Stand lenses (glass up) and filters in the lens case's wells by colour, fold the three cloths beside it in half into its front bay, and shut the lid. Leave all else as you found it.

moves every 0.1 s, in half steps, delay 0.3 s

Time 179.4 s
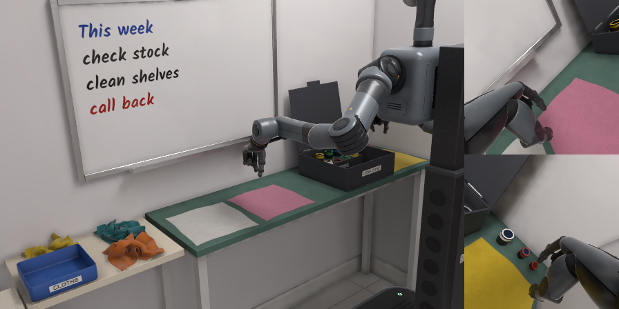C519 R673665808509599512436496577027t517516624i526576625m506544575r487540566e716643705 L518662663500600501542501409020t517479624i526429625m506456575r487460567e583604571

R484546551508498494500
R484542549508498494500
R486536542506498494500
R491526530506498496500
R493518520504498498500
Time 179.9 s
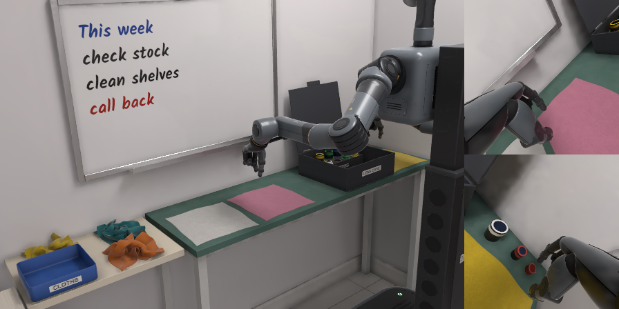C519 R670676820514597518435496576027t517516624i526576625m506544575r487540566e715641714 L518662663500600501542501409020t517479624i526429625m506456575r487460567e583604571

R498508512
R500502504
R500500500502500500500
hold
hold
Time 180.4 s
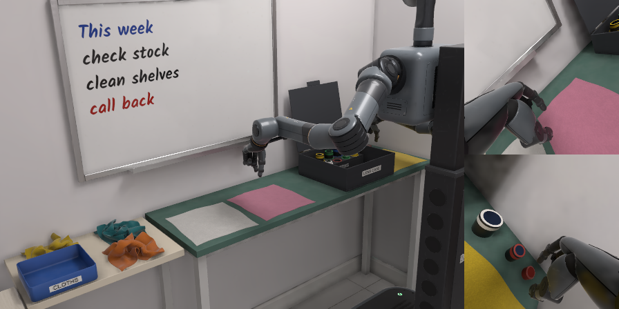C519 R669680825516597521434495575027t517516624i526576625m506544575r487540566e713640717 L518662663500600501542501409020t517479624i526429625m506456575r487460567e583604571

R500500500
R498504504
R498506508
R498506508
R498506508
R498506508
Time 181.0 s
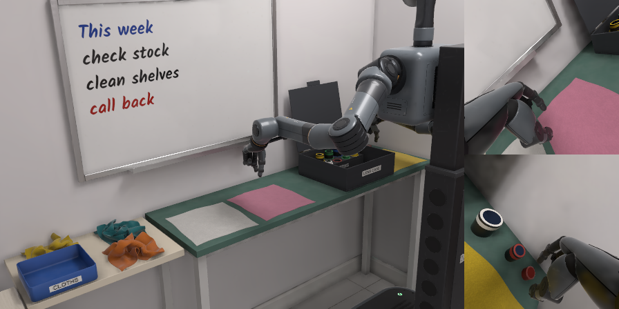C519 R668681826516596521434495575027t517516624i526576625m506544575r487540566e712640718 L518662663500600501542501409020t517479624i526429625m506456575r487460567e583604571

R498506508
R498508508
R498510506
R498510504
R498510502
